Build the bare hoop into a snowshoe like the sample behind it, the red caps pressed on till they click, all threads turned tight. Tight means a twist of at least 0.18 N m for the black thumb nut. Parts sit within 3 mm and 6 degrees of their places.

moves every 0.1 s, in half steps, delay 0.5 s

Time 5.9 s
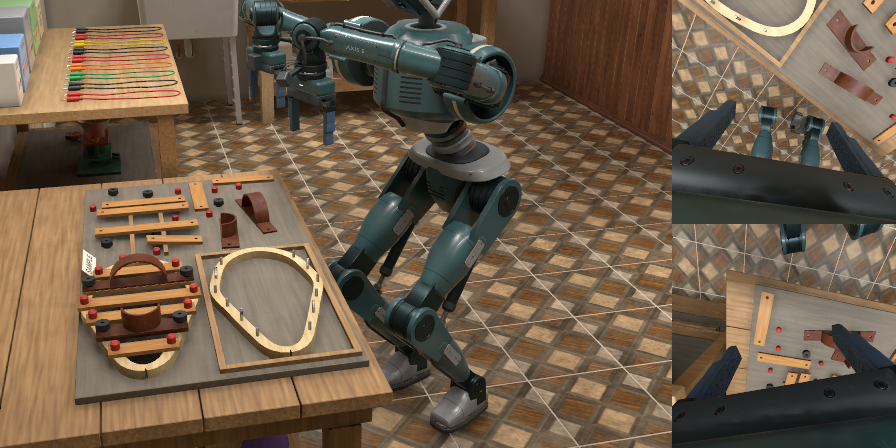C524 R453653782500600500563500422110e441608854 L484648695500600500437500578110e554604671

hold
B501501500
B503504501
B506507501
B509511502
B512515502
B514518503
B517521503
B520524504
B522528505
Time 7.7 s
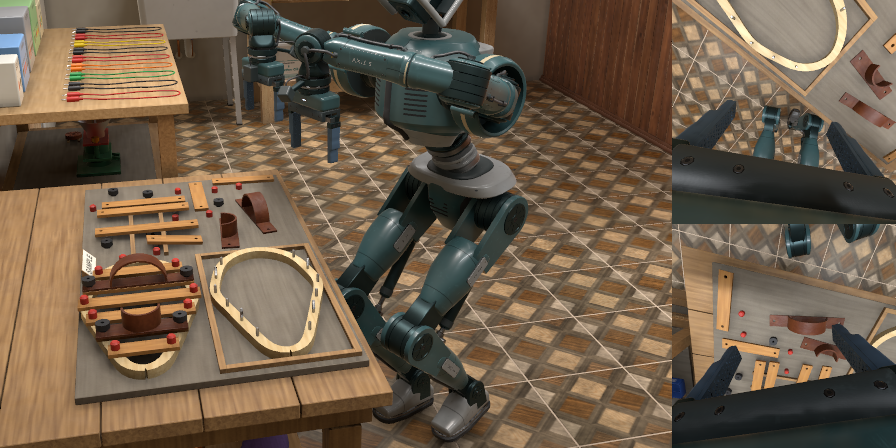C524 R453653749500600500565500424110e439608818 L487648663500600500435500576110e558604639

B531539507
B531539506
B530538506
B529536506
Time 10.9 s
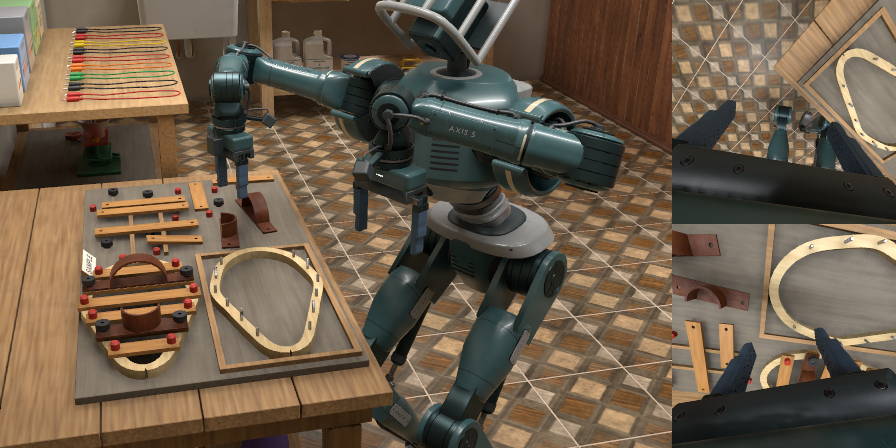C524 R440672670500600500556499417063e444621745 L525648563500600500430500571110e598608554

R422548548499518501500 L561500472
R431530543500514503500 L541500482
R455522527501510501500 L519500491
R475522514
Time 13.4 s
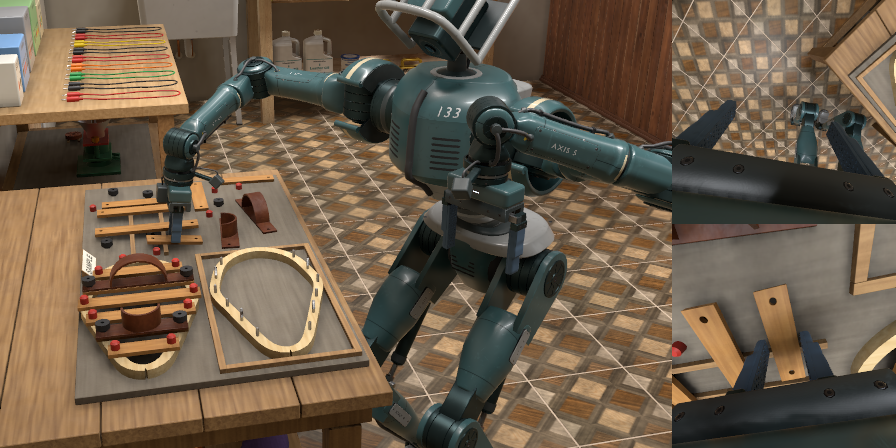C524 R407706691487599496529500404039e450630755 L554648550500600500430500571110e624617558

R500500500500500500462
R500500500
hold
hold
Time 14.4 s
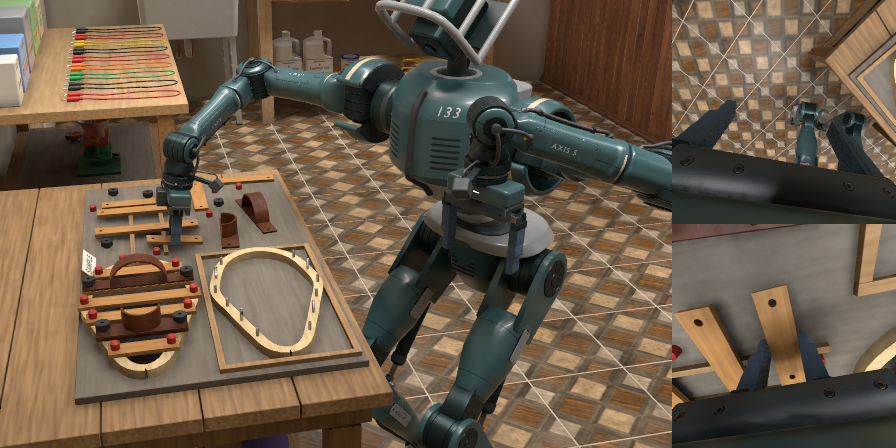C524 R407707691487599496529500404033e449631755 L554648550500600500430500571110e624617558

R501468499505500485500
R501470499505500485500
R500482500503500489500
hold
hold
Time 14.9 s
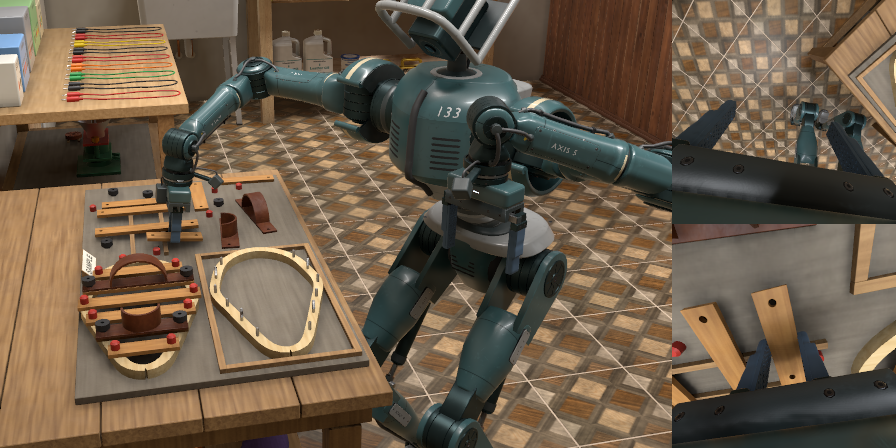C524 R407704691491600497529500404033e449629754 L554648550500600500430500571110e624618558

hold
R501486499
R508470491
R526470463
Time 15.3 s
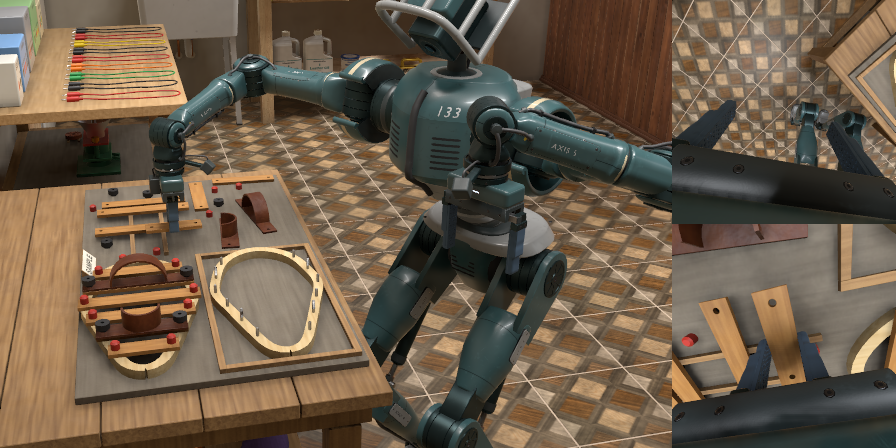C524 R407699691500600500529499404033e447628752 L554648550500600500430500571110e624618558

R546480432
R562490410
R571496396500502500500e468484434
R572500395e468482422
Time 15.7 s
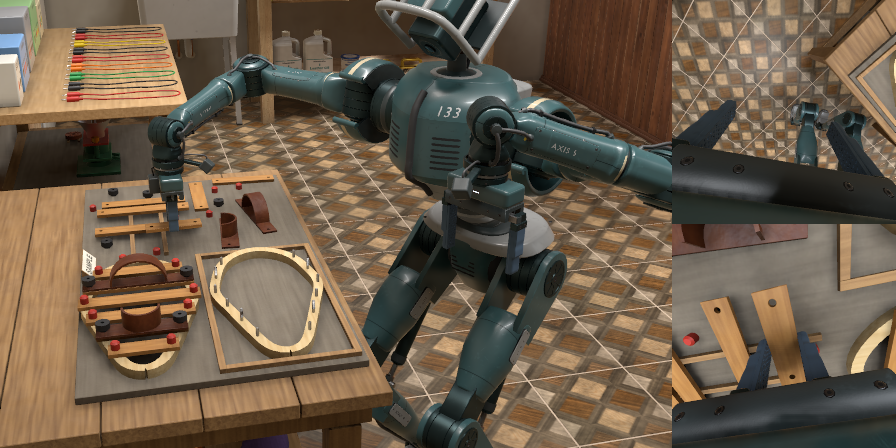C524 R408697691500600499529499404033e447628752 L554648550500600500430500571110e624618558

R575500392e470480409
R574500394499502499500 Le503494503
R572500395
R574500396
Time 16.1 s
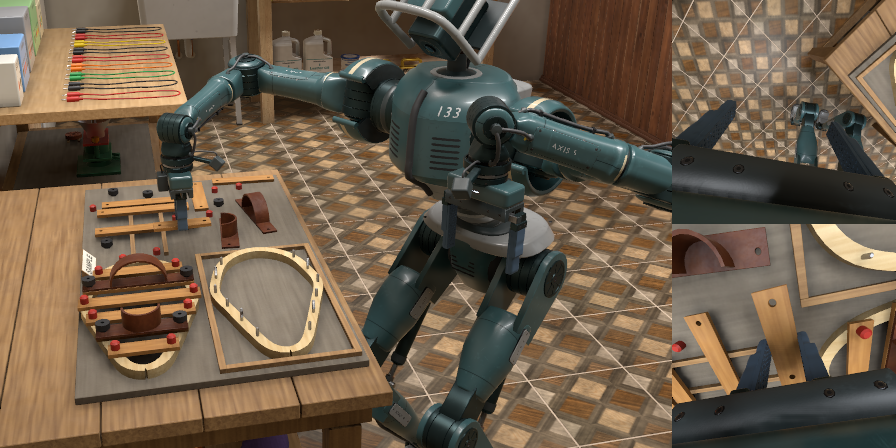C524 R418693675500600500529500404033e442625742 L554648550500600500430500571110e624618558

R575500395499500499500
R575500392
R574500394499502499500e514492383
R575500395
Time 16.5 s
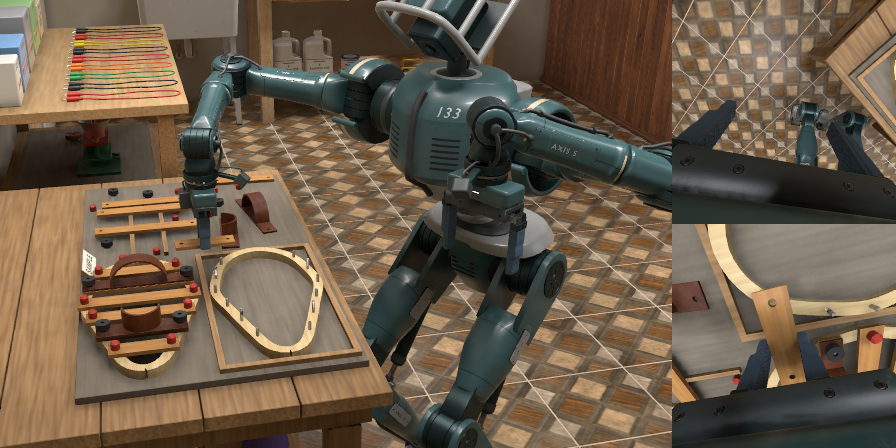C524 R433693652499600500527500404033e436622722 L554648550500600500430500571110e625617559

R574500396
R575504395
R572504398499502499500
R566508406
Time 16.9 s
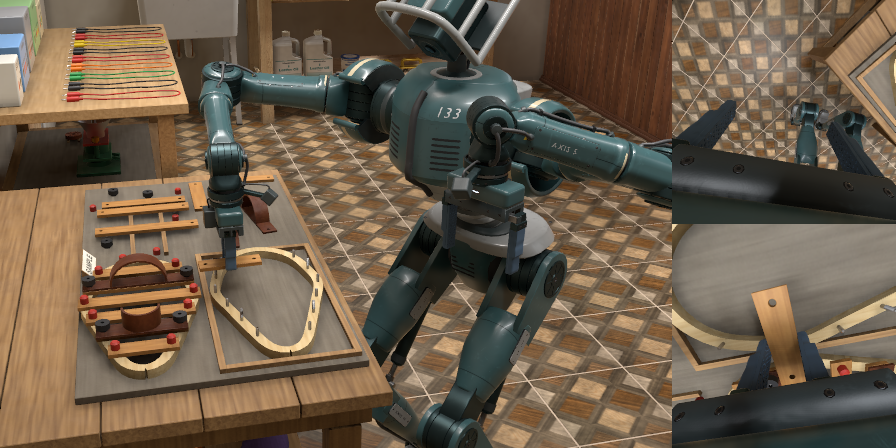C524 R449693629500600500527500404033e437621697 L554648550500600500430500571110e625617559

R555514421
R537522445
R519526470
R505516490
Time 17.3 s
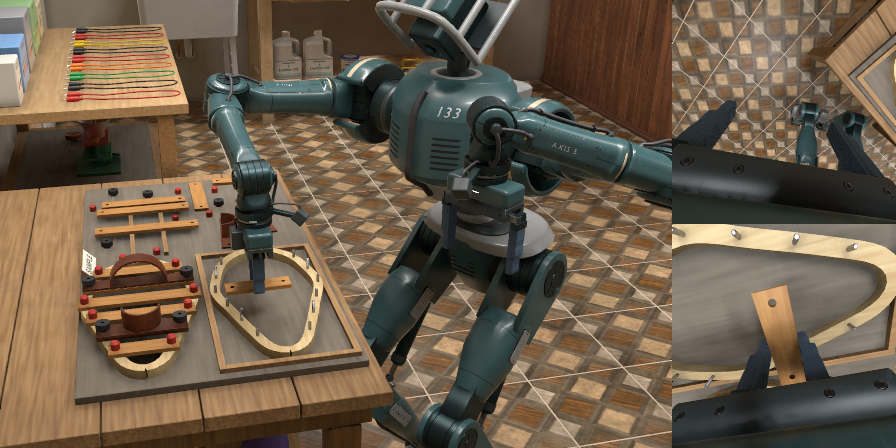C524 R464693606500600500526500403033e445623672 L554648550500600500430500571110e625617559

hold
R499500501
hold
R500500500
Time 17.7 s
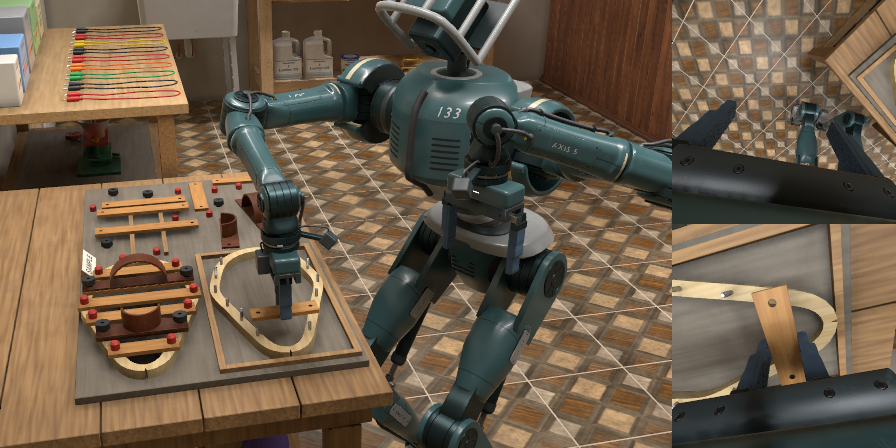C524 R474697591500600500525500403033e453627660 L554648550500600500430500571110e625617559

hold
R497500500
R492500500
R490500501
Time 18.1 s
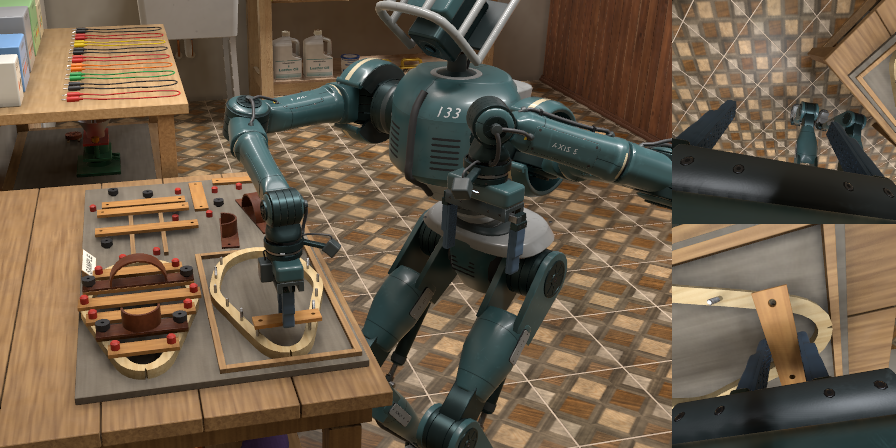C524 R475698590500600500525500403033e453627660 L554648550500600500430500571110e625617559

R493502501
R497506500
R499510499
R500510500
R500510500
R500510500
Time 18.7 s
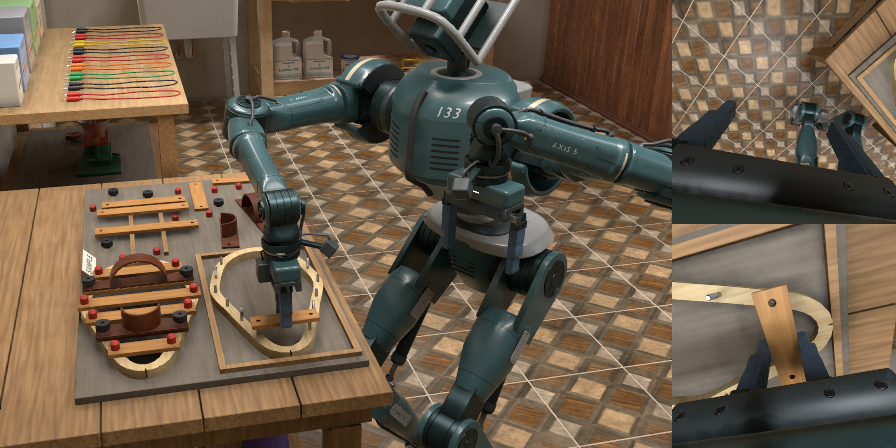C524 R473698590500600500525500403033e453627660 L554648550500600500430500571110e625617559

R500510500
R500510500
R500510500
R500510500
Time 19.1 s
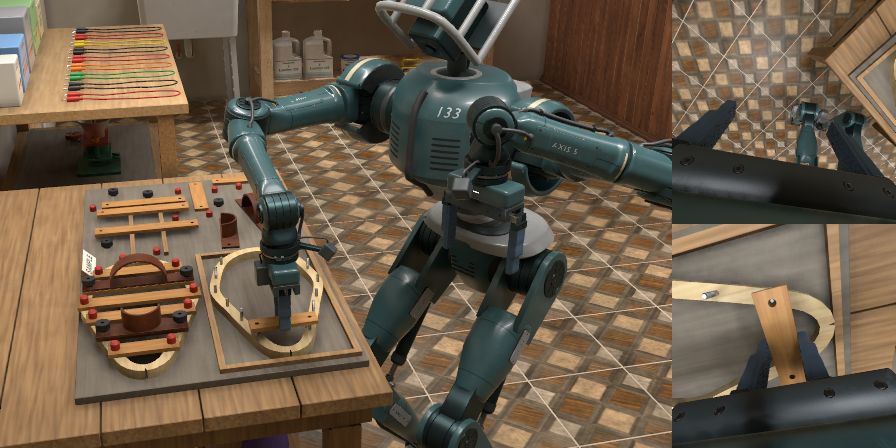C524 R473700590500600500525500403033e453628660 L554648550500600500430500571110e625617559

R500510500
R500510500
hold
hold
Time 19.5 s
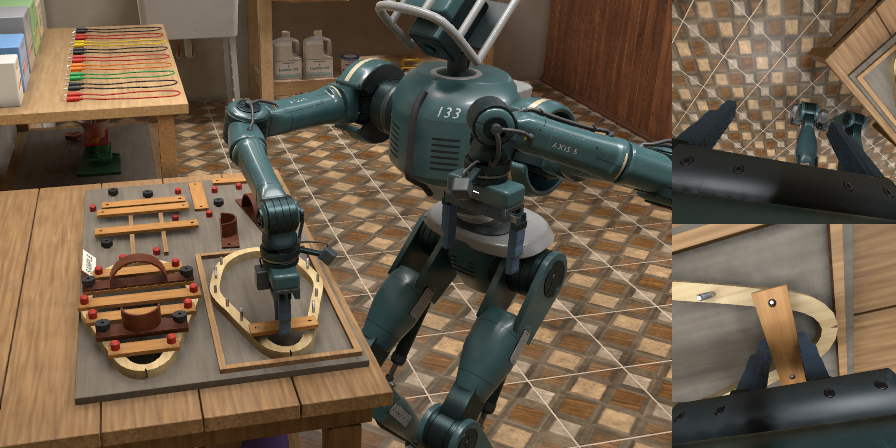C524 R473702590500600500525500403033e453630660 L554648550500600500430500571110e625617559

hold
R501502501501500499512
hold
hold
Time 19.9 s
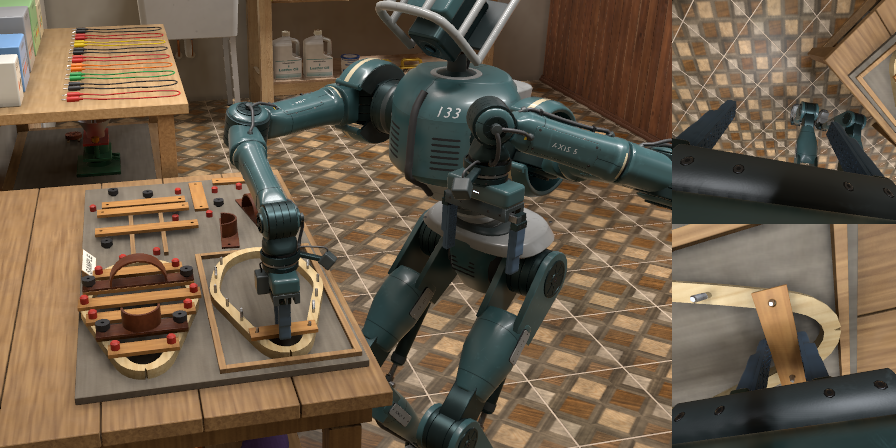C524 R473704590500600500525500403033e454631660 L554648550500600500430500571110e625617559

hold
R500492500
R500476500
R491460514500500500505
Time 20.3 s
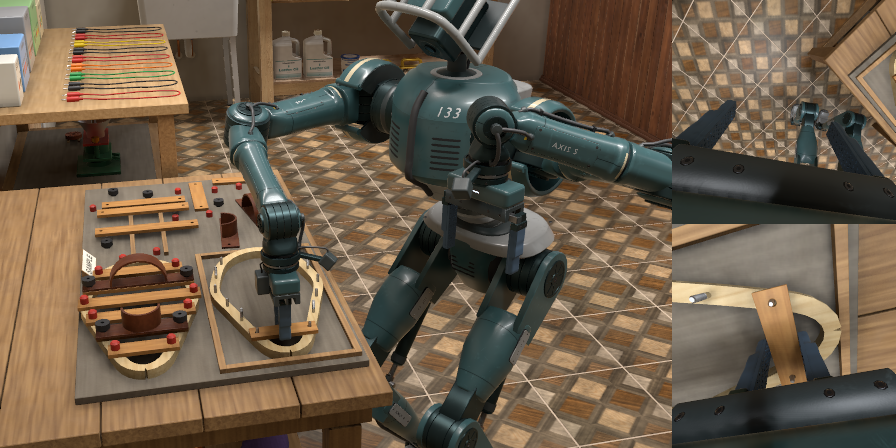C524 R473705590500600500525500403044e454631659 L554648550500600500430500571110e625617559

R471450542e468460542
R452456572499500501500
R439472594
R432488607
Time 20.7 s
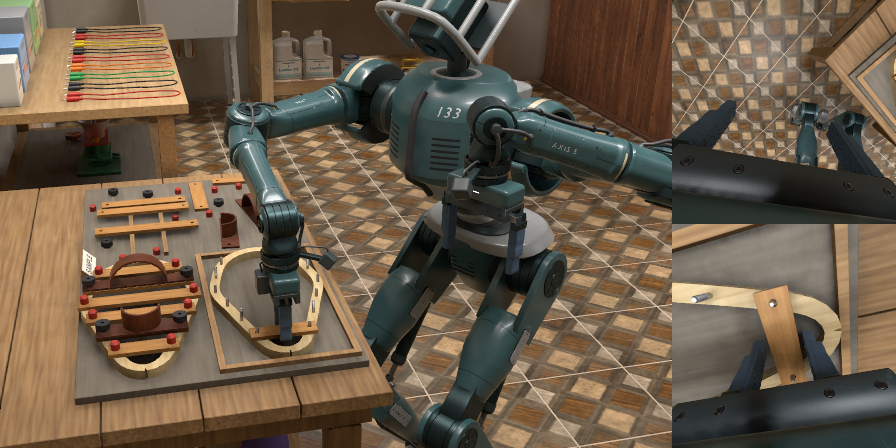C524 R473702590500600500525500403045e453630660 L554648550500600500430500571110e625617559

R429496609
R429500612
R427502613
R429500612501500501500e486496617
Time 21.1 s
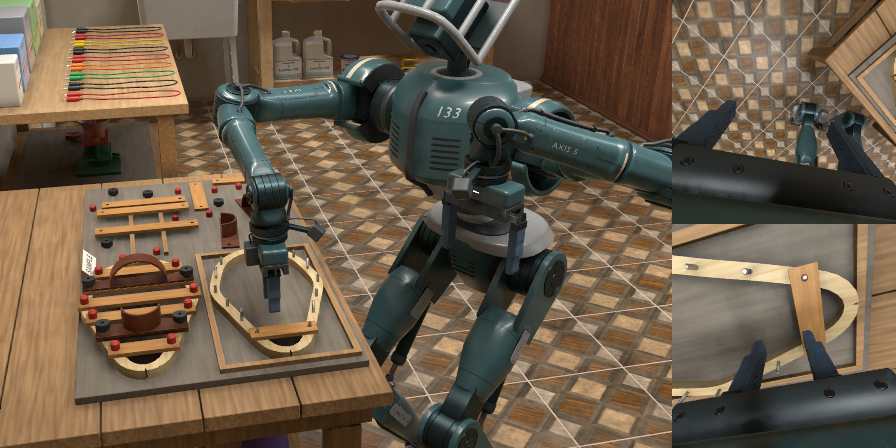C524 R464694605499600499525499403047e444622674 L554648550500600500430500571110e625617559

R429500612e496494619
R429500612
R428500615
R429500612
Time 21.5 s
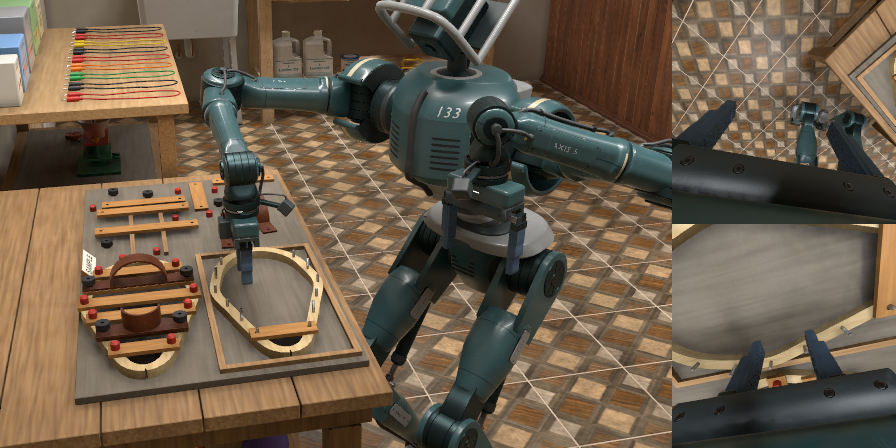C524 R450693629500600499525499403050e436622700 L554648550500600500430500571110e625617559

R429500612
R429500612
R429500612
R430500614503500503500
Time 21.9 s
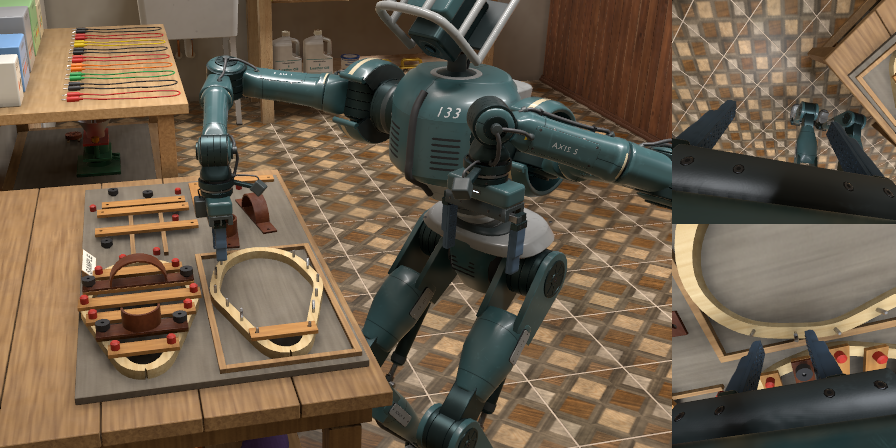C524 R435693654500600499525499403050e437623727 L554648550500600500430500571110e625617559

R431500612
R435502607
R439506600
R450510582
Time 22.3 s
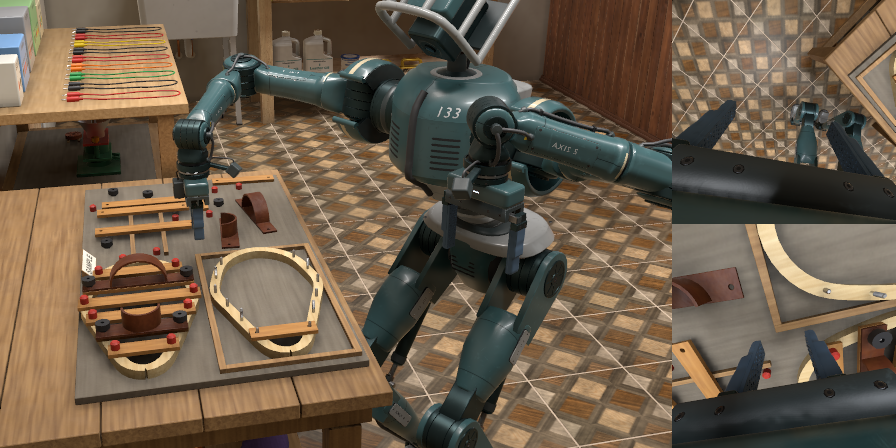C524 R420693678500600499525499403050e445627748 L554648550500600500430500571110e625617559

R467516551
R483516526
R492510509
hold
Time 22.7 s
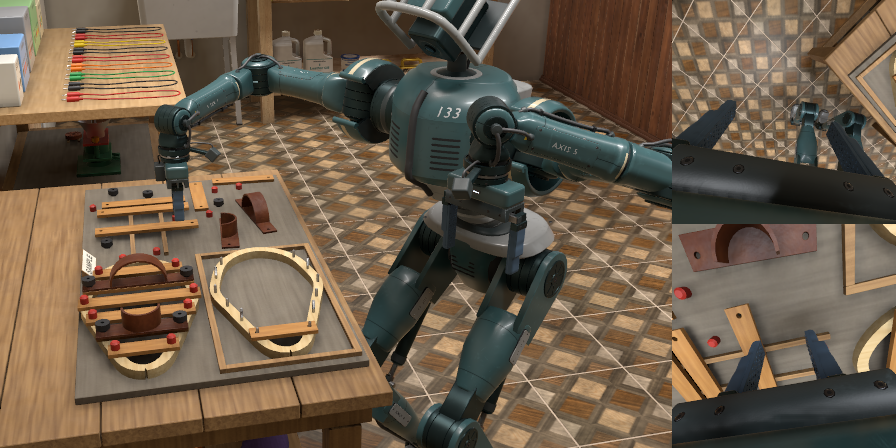C524 R407694701500600499526500403050e453630760 L554648550500600500430500571110e625617559

hold
hold
hold
R500508500
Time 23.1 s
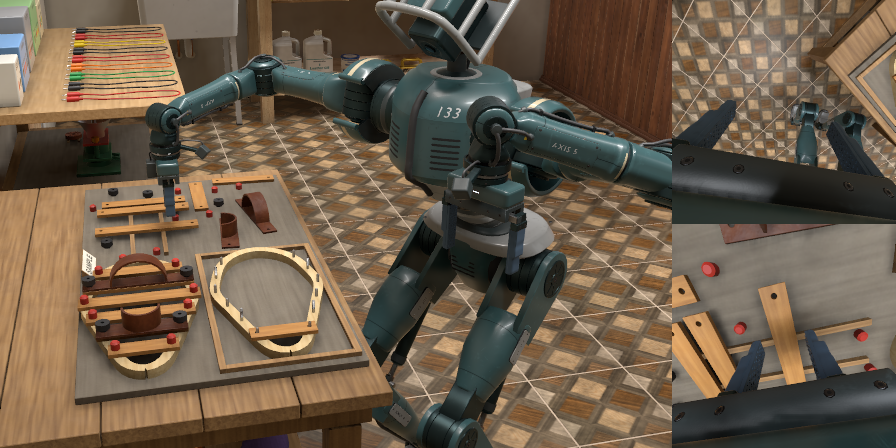C524 R402697709500600500526500403050e454630761 L554648550500600500430500571110e625617559

R500520500
R501534501
R501540499
R500536500
R500526500
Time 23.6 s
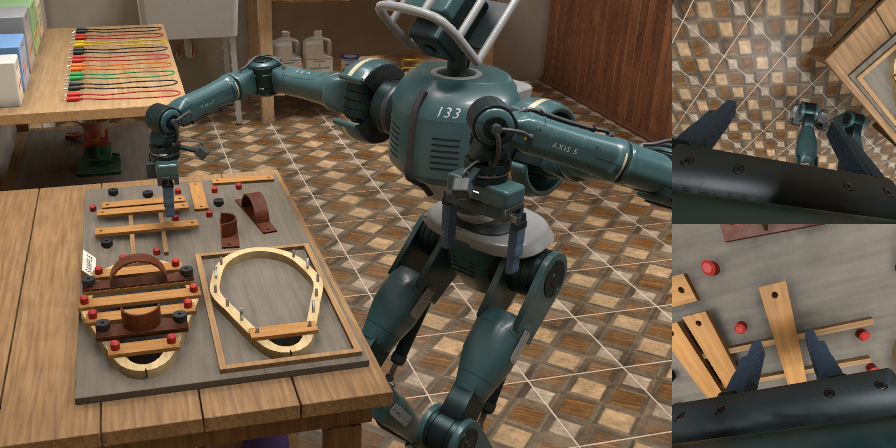C524 R402697709499600500526500403050e454630761 L554648550500600500430500571110e625617559

R500512500
hold
R500500500
R500500500500500500460
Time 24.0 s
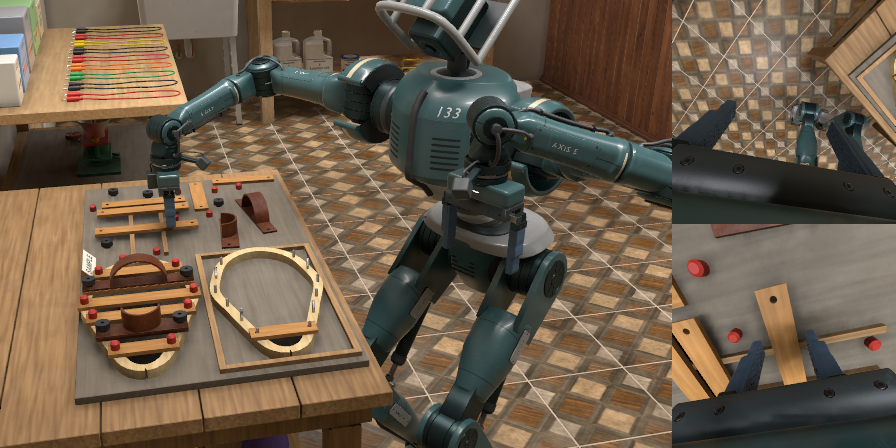C524 R402705709499600500526500403050e453631760 L554648550500600500430500571110e625617559

R500500500500500500460
R500500500500500500460
R500500500500500500460
hold
hold
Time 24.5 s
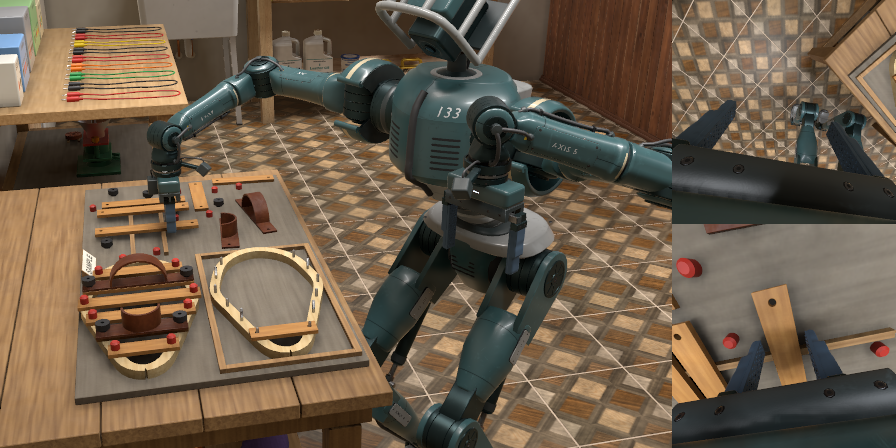C524 R402707709499600500526500403050e453631760 L554648550500600500430500571110e625617559

hold
hold
R500482500
R503462497
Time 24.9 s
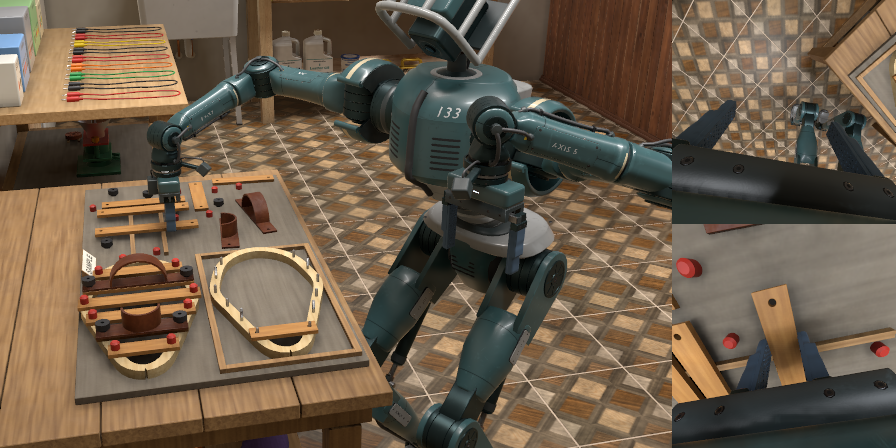C524 R402707709499600500526500403033e453631760 L554648550500600500430500571110e625617559

R518444481
R539436463
R563448441
R584470423
R593488412
R593496412e471484462 Le501500501
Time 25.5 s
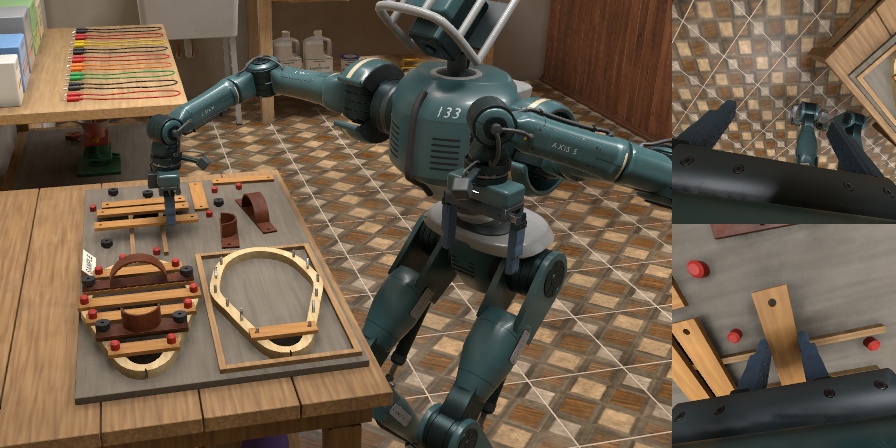C524 R404700707499600500526500403033e454631761 L554648550500600500430500571110e625617559

R594502410e466478450
R593500412499500499500
R594502410
R596502409
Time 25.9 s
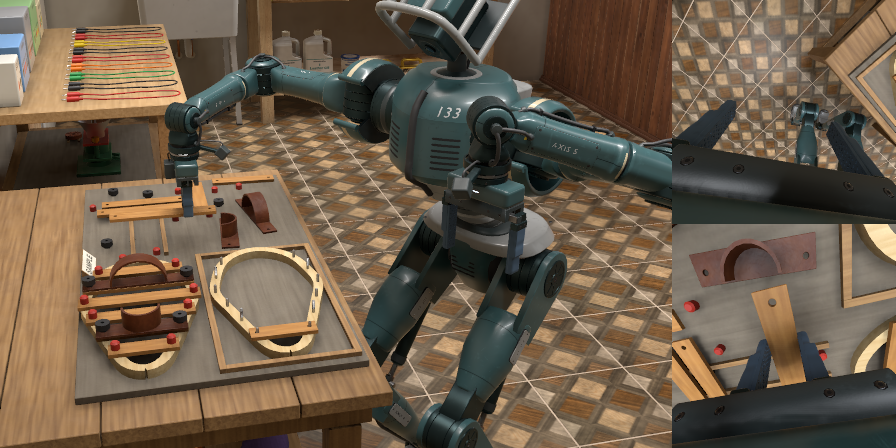C524 R420692692499600500526501403033e452630759 L554648550500600500430500571110e625617559

R596500409
R596500412499500499500e468478389
R594502410e476480377
R594506410e485486372
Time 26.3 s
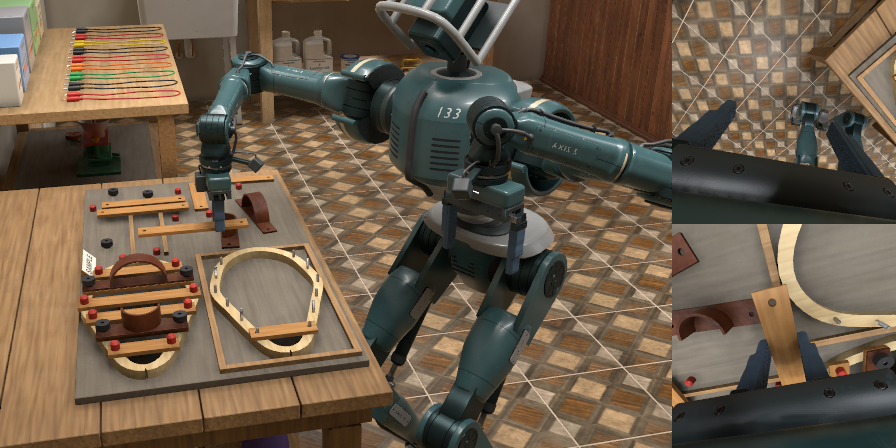C524 R440692672499600501526501403033e444625745 L554648550500600500430500571110e625617559

R588512419497500497500e495496381
R575516431
R548522455
R524526476
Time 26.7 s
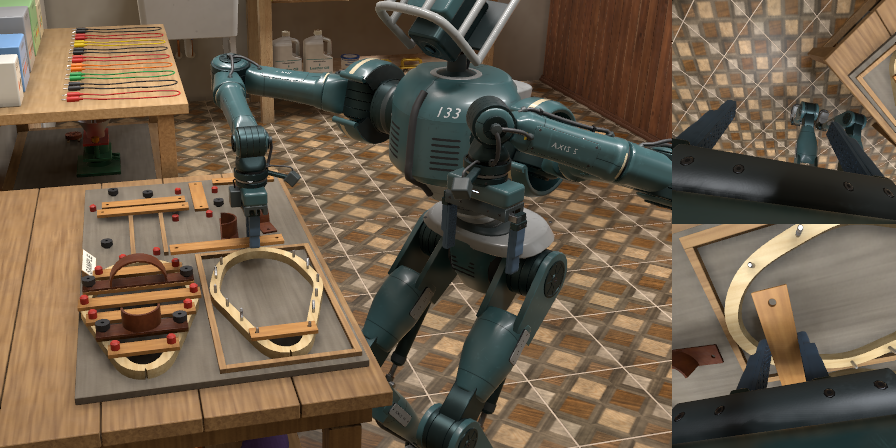C524 R460692653499600501526501403033e436621721 L554648550500600500430500571110e625617559

R509518492
hold
hold
hold
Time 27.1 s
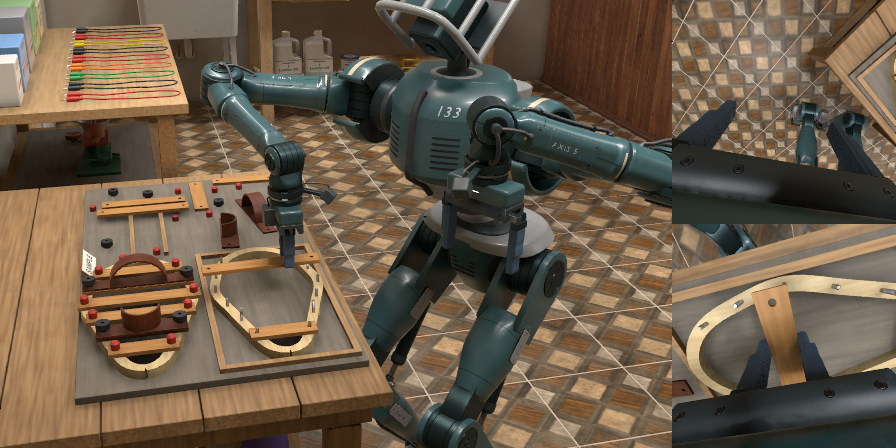C524 R475695638500600500526500403033e436621699 L554648550500600500430500571110e625616559

R499500499
hold
R500504500
R500508503
R500510503
R500510500
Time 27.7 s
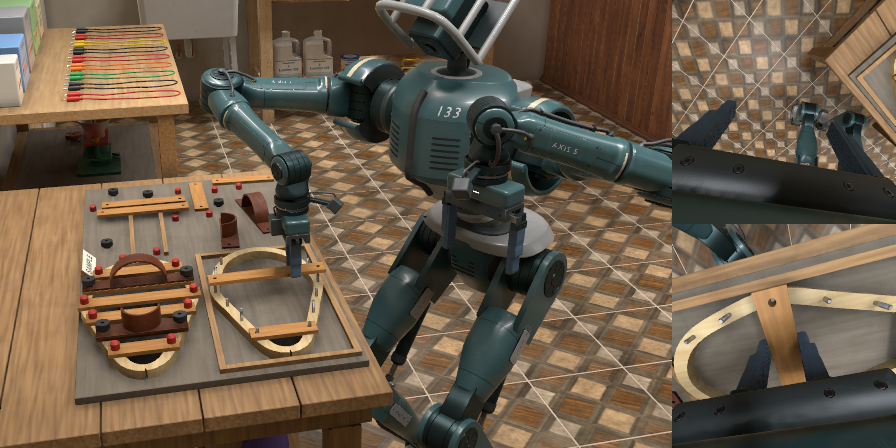C524 R476698637500600500526500403033e436623697 L554648550500600500430500571110e625616559

R500510500
R500510500
R500510500
R500510500
R500510500
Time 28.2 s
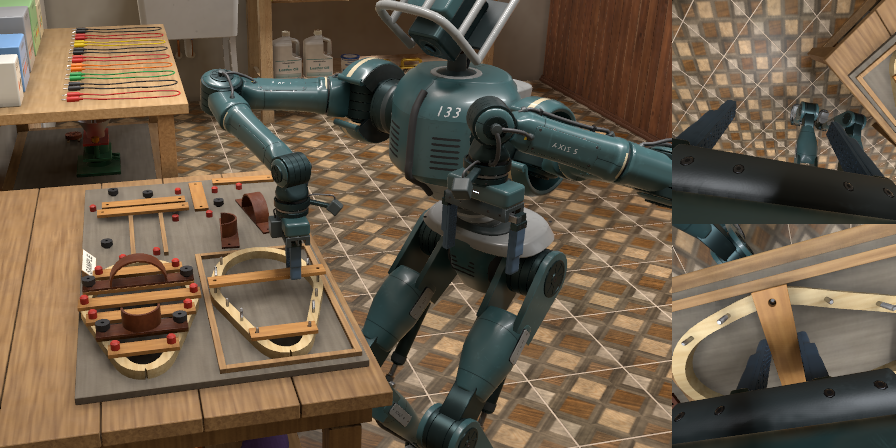C524 R476700638500600500526500403033e436624697 L554648550500600500430500571110e625616559

R500510500
R500510500
R500508500
R500504500
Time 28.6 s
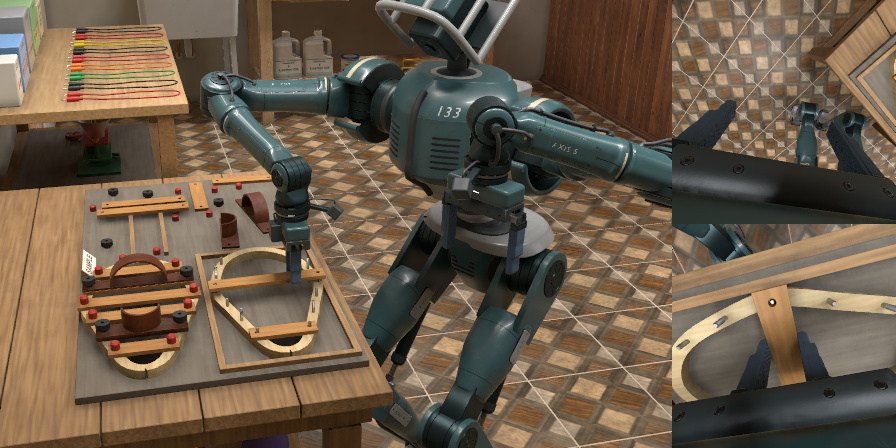C524 R476702637500600500526500403033e436625696 L554648550500600500430500571110e625616559

hold
hold
R500502500501500499512
hold
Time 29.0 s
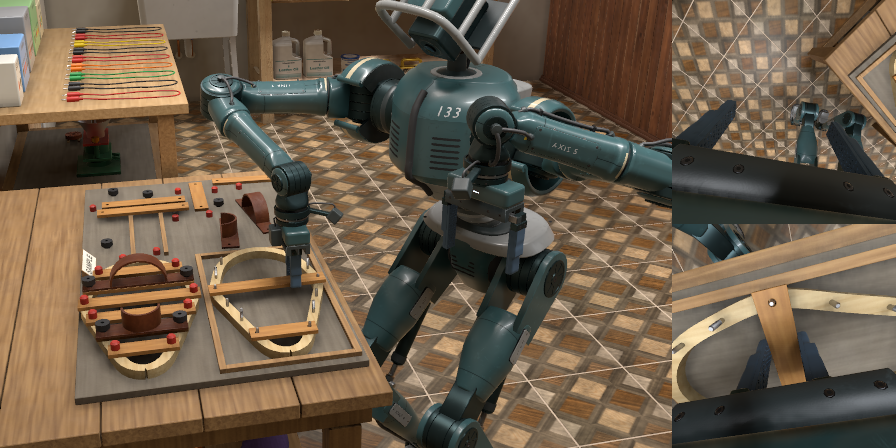C524 R476704638500600500526500403033e436626696 L554648550500600500430500571110e625616559

hold
hold
R500490500
R500476503
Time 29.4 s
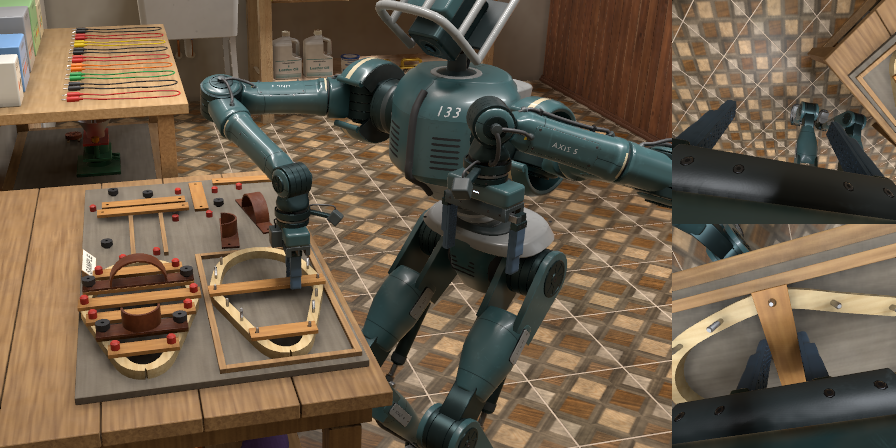C524 R476704638499600500526500403034e436626696 L554648550500600500430500571110e625616559

R490466519500506500500
R470464548500514500500
R452472578500524500500e494484607
R441484599500532500500e503492632
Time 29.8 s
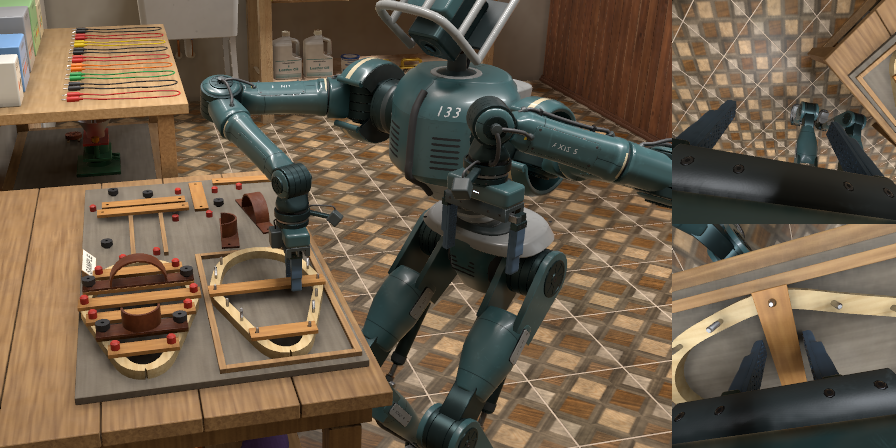C524 R476704638500600500526500403045e436626696 L554648550500600500430500571110e625616559

R437494607501536501500
R434498612501542501500
R434502612501544501500
R434500612503546500500
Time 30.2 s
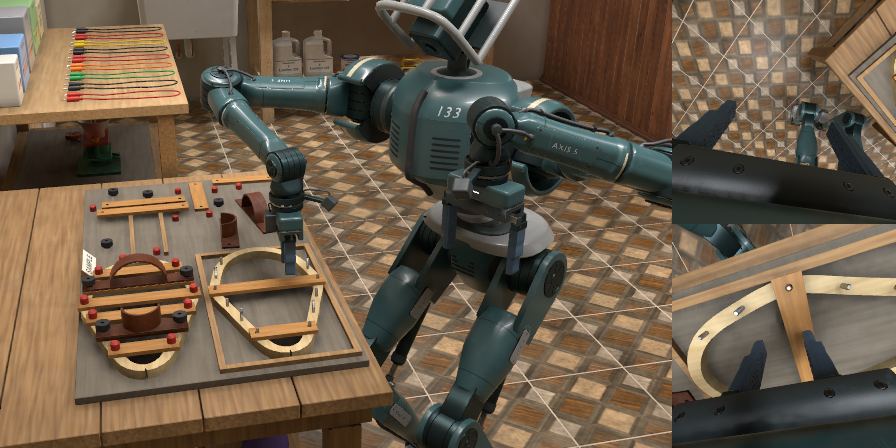C524 R470697647500600500516500401045e435622710 L554648550500600500430500571110e625617559

R436500608501548499500
R434500610501550501500
R433500614501552501500e591534599
R436500611501550501500e586534578
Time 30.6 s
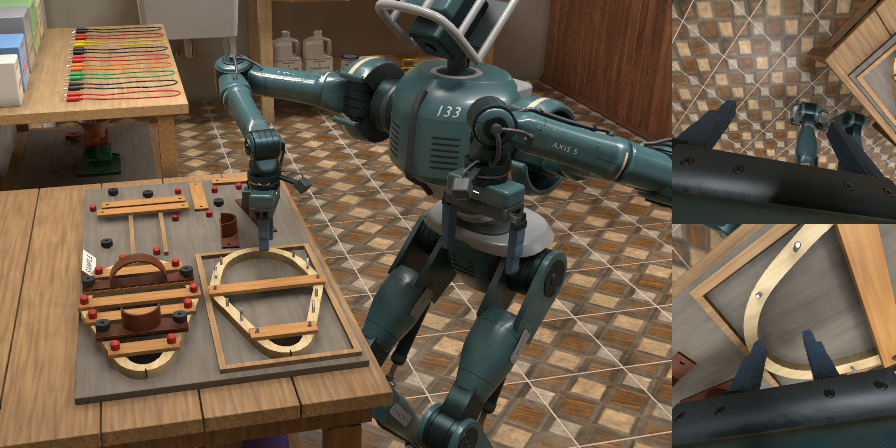C524 R458696671500600499486499401045e442626742 L554648550500600500430500571110e625616559

R437500610501550501500e579532558
R436498611501550501500
R436498611500548500500
R437500610501546499500e545516524
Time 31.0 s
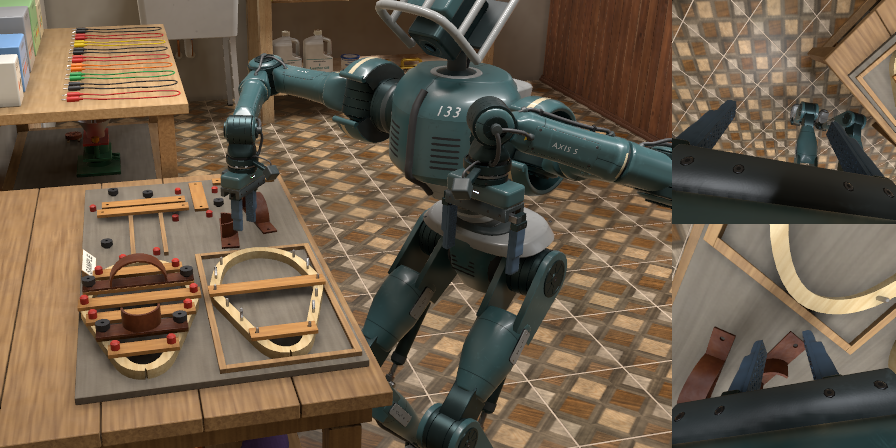C524 R444696695500600499451500413045e460632767 L554648550500600500430500571110e625616559

R439500608503544500500e533512516
R437500607501540501500e522508510
R439502603501536501500e514500506
R445504595501532501500e504500502
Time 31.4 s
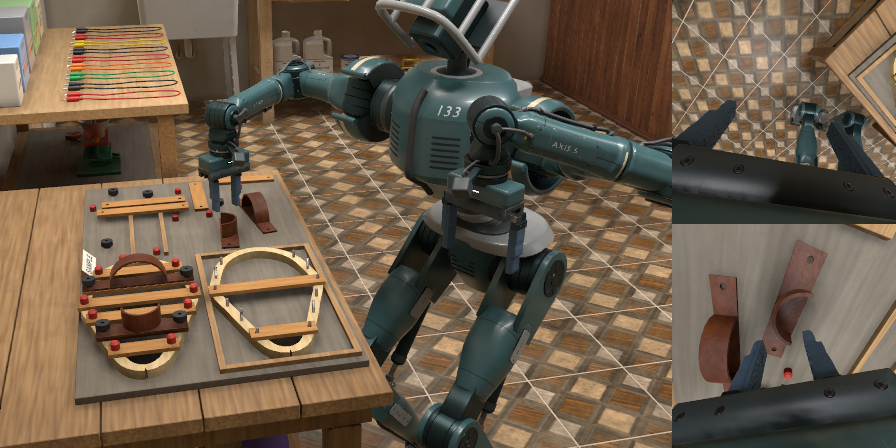C524 R431696718500600499422499437045e476638778 L554648550500600500430500571110e625616559

R458510573501522501500e500500500
R472516544501512501500e495504497
R485514522501506501500e496500498
R493506507
